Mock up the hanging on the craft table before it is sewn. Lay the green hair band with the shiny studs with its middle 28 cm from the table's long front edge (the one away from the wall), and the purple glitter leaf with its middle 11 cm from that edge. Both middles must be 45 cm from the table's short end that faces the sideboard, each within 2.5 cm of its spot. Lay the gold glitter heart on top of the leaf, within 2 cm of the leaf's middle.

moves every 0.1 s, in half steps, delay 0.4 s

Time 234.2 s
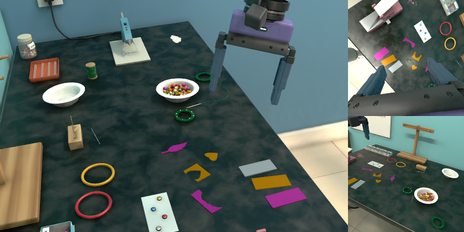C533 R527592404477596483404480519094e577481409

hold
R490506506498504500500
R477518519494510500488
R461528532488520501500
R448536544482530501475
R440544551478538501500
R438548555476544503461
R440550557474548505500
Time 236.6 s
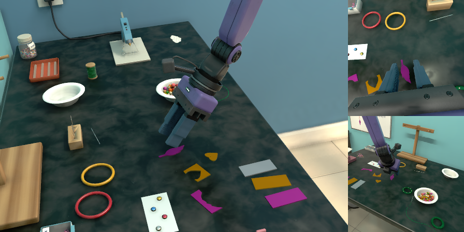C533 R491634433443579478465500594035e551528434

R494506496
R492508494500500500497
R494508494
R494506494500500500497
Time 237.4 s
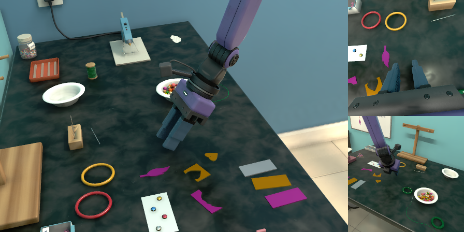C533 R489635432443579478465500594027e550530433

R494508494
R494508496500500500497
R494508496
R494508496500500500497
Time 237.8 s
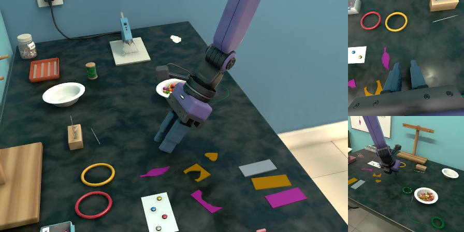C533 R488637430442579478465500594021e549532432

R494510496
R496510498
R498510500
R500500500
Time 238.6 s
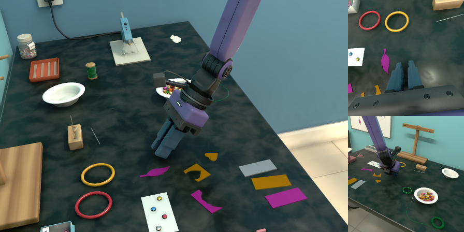C533 R486639429442579478465500594015e547534431

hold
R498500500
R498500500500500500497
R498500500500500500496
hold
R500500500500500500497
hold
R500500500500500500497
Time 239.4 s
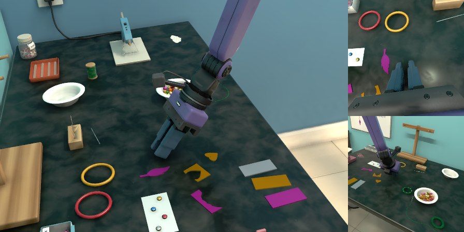C533 R486640429442579478465500594011e547534431

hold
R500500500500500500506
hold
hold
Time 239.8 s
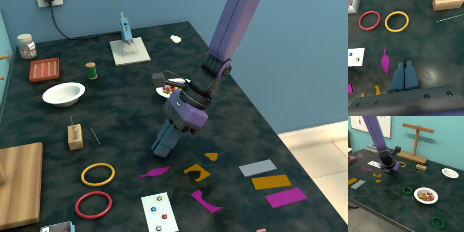C533 R486640429442579478465500594000e547534431

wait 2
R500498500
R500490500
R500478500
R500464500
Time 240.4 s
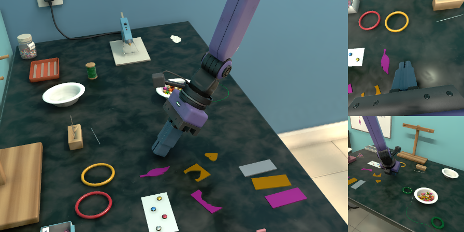C533 R486640429442579478465500594002e547534431

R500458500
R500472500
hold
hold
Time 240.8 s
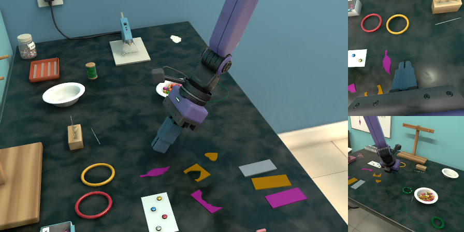C533 R486635429442579478465500594002e548530431

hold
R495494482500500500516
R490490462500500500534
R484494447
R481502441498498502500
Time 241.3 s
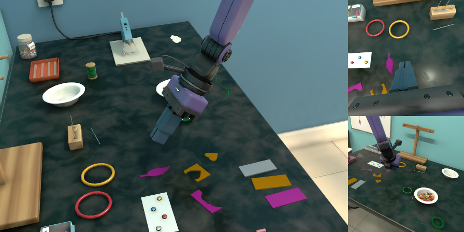C533 R486631429442579478465500594002e548527430

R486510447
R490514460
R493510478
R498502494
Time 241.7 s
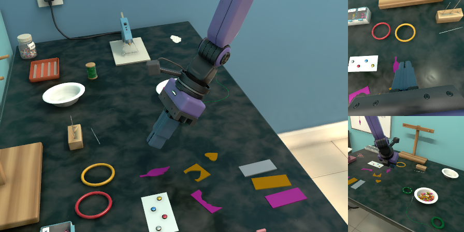C533 R483630420442579478464500593002e546526423

hold
hold
hold
hold
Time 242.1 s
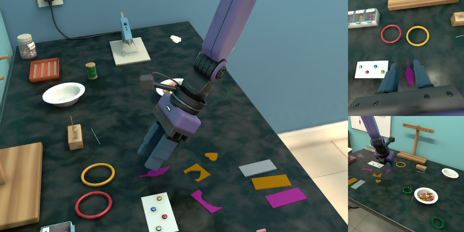C533 R481632413442578477464500593036e545528420

R488512499500500500497
R478524495500500502496
R478528495
R482524499500500500500
R490520498500500500497
R496514500
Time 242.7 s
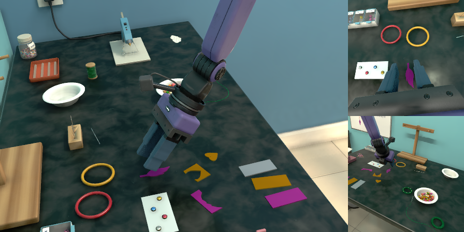C533 R479634413442578477464500593036e543531419

R498506500500500500497
hold
R500502500500500500497
hold
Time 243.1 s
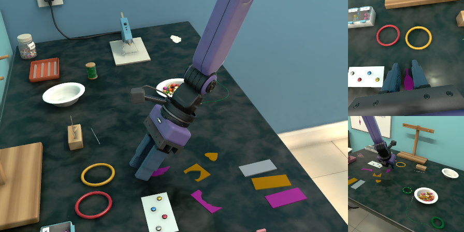C533 R476639412441578477464500593029e541536419

R500500500500500500497
hold
R502500500500500500497
hold
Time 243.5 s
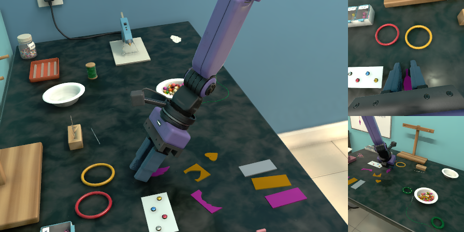C533 R476639412441578477464500593023e541536419

R500500498500500500497
hold
R500500500500500500497
hold
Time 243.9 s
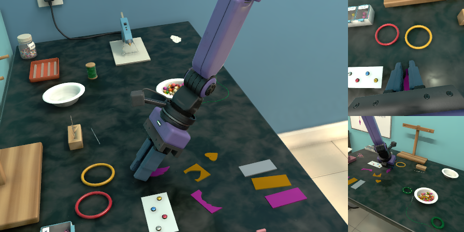C533 R476639412441578477464500593017e541536419

R500500500500500500497
hold
R500500500500500500497
R500498500
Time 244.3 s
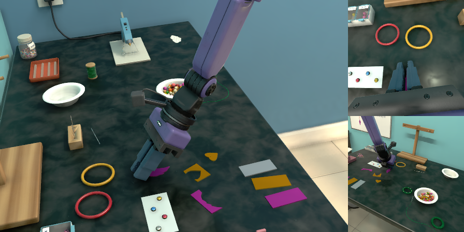C533 R476639412441578477464500593011e541536419

R500492500
R500480500
R500466500
R500460500500500500508
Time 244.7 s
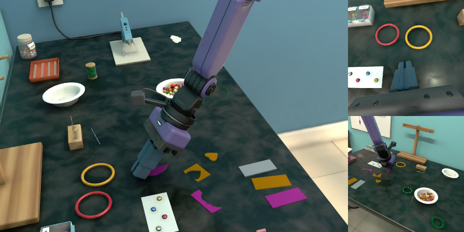C533 R476639412441578477464500593003e541536419

R500474500
hold
hold
hold
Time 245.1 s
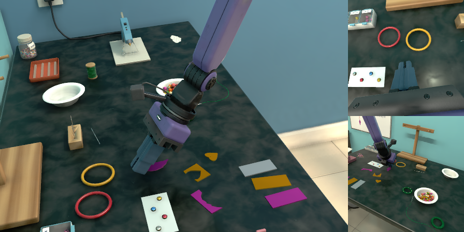C533 R476634412441578477464500593003e542530419

hold
hold
R512488509
R529476521
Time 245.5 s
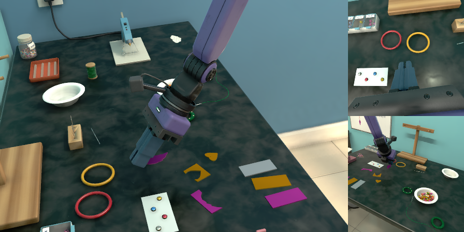C533 R476632412441578477464500593004e542529419

R545474532500502498500
R560476541500504496500
R572482549502506496500
R578490553502506496500e538470536
R579498557500506496500e526474543
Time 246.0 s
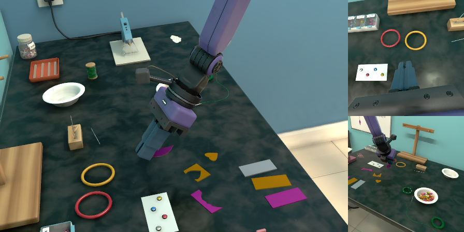C533 R482628416442578478465500593004e546524422

R579506557500506496500e524482547
R579516555502506496500e522496549
R574526551502506496500e520508551
R560540539e512526548
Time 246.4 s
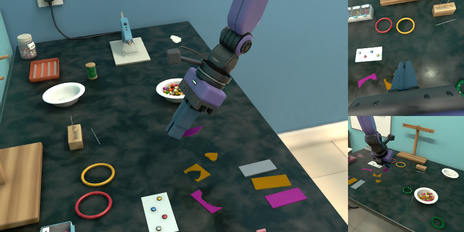C533 R499625428443580481469500595004e555517430

R541548528
R523544517
R508536508
R502524502e488522509
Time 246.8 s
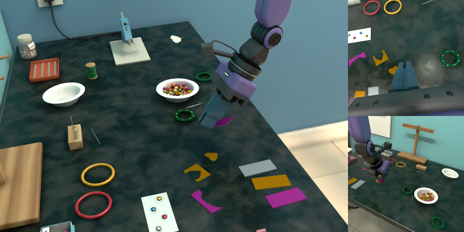C533 R515631439444581484473500596004e559519441

R500514500500502500515e488510507
hold
hold
R500500500
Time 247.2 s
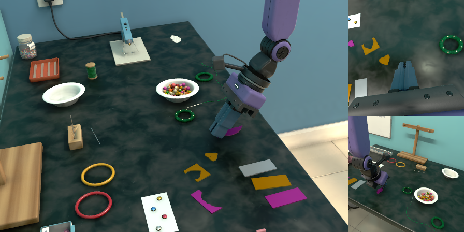C533 R518639441444581484473500596004e558526445

hold
hold
hold
hold
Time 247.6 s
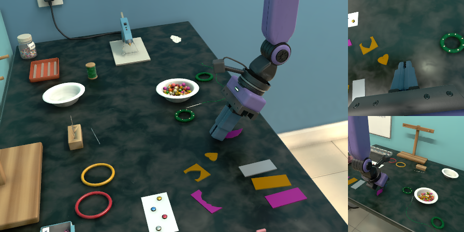C533 R518639441444581484473500596019e558526445

R500484500
R496466504
R487452515
R473446527500504502503
R458456544500506504500
R444474557498506504505
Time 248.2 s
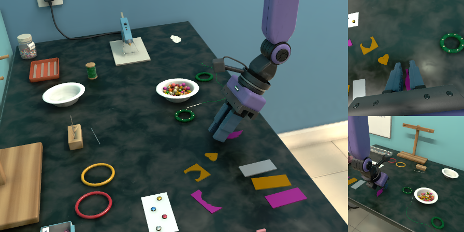C533 R518637441444581484473500596019e558523445

R441496559498504504500
R446512554500504504500
R462526540500504502500
R477530523
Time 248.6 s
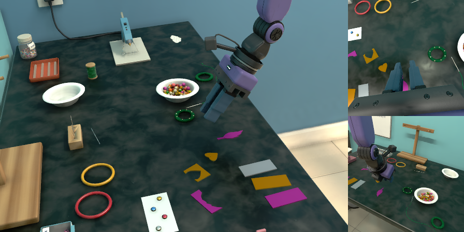C533 R510627449442580486476500597019e560517446

R490520510
hold
hold
R500500500
